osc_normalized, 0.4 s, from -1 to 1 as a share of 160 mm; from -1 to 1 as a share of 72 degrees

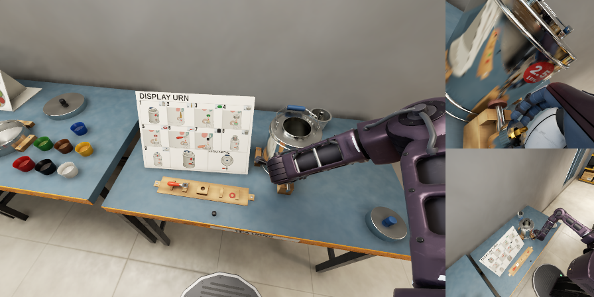R 492 -164 99, 4 -11 -99, 76 -64 10, 32, tips 11 14 104, 21 59 106, 5 58 105, -9 34 48, -19 35 44. Base. Camera 127 10 670, 62 10 -78, 15 -99 0

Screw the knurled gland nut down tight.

[-0.007, 0.001, -0.005, -0.004, -0.031, 0.654, 0.09, 0.007, 0.016, 0.000, -0.006, 0.018, 0.000, 0.000, 0.027, 0.001, 0.001, -0.004, 0.034, -0.002, -0.004, 0.017, 0.000, 0.000, 0.000]
